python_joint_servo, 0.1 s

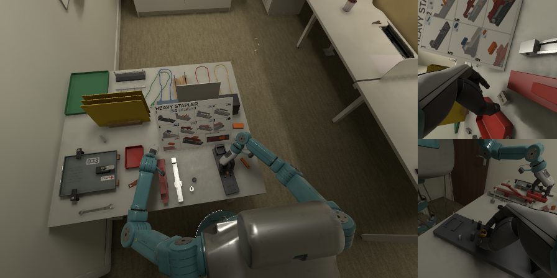R joints 49 6 -52 56 85 -90 -53, 382 -6 888, -50 -3 -86, -12 99 3, 13, tips 15 27 124, 16 67 126, 6 43 72. L joints 21 43 -19 93 27 -57 -10, 536 401 908, 16 39 -91, -92 39 0, 28, tips 15 -17 125, 16 -76 125, 6 -43 75. Torso joints 389. Base. Camera 113 192 1966, 41 -11 -91, -16 -99 5
right.servo_j([0.861, 0.106, -0.901, 0.977, 1.484, -1.569, -0.927])
right.gripper.move(0.013)
right.move_thumb(0.015, 0.027, 0.124)
right.move_index(0.016, 0.067, 0.126)
right.move_middle(0.006, 0.043, 0.072)
left.servo_j([0.375, 0.743, -0.331, 1.630, 0.469, -0.990, -0.179])
left.gripper.move(0.028)
left.move_thumb(0.015, -0.017, 0.125)
left.move_index(0.016, -0.076, 0.125)
left.move_middle(0.006, -0.043, 0.075)
torso.move(0.389)
base.move(0.000, 0.000, 0.000)

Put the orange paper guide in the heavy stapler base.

right.servo_j([0.861, 0.107, -0.901, 0.981, 1.484, -1.571, -0.924])
right.move_thumb(0.015, 0.027, 0.125)
right.move_index(0.016, 0.066, 0.126)
right.move_middle(0.006, 0.043, 0.073)
